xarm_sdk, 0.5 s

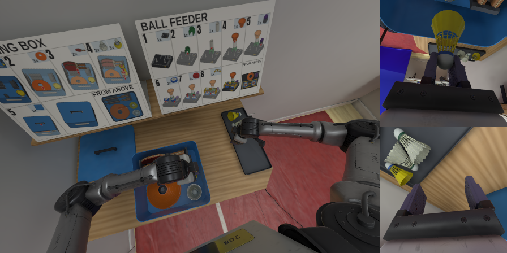R 364 -345 948, 15 -6 -99, -72 68 -16, 75. L 271 -53 1070, -5 -42 -91, 99 -13 0, 25. Base. Head -21 67. Camera 215 -21 1655, 37 -14 -92, -35 -94 0
right.set_servo_cartesian([364.0, -345.5, 947.6, -171.1, 3.3, -133.1])
right.set_gripper_position(681)
left.set_servo_cartesian([271.3, -53.5, 1069.5, 179.7, 25.0, 82.4])
left.set_gripper_position(224)
base.move(0.0, 0.0, 0.0)
head.move(-20.5, 66.6)

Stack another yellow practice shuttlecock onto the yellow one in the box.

right.set_servo_cartesian([378.7, -395.3, 897.5, -159.9, -16.3, -105.3])
left.set_servo_cartesian([271.3, -53.4, 1069.6, 179.7, 25.0, 82.4])
left.set_gripper_position(190)
